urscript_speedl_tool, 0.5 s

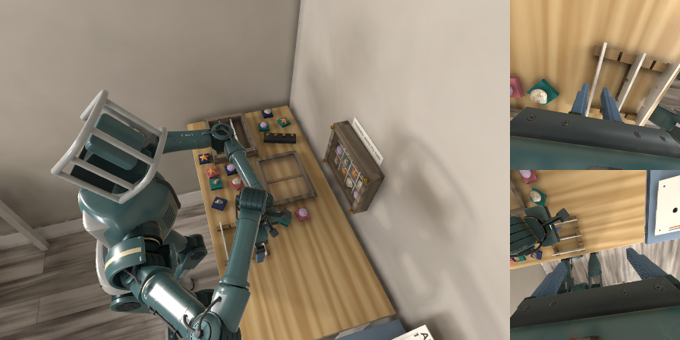R -2 859 422, 0 100 0, 28 0 -96, 110. L 26 1112 581, 0 100 0, -97 0 -25, 24. Base. Camera 1180, 0 78 62, 100 0 0

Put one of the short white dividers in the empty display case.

speedl(in_tool([0.000, 0.000, 0.000, 0.00, 0.00, 0.00]), a=5) # right
rq_move(0) # right
speedl(in_tool([-0.001, -0.002, 0.034, 0.00, 0.00, 0.00]), a=5) # left
rq_move(200) # left
set_base([0.000, 0.000, 0.000])
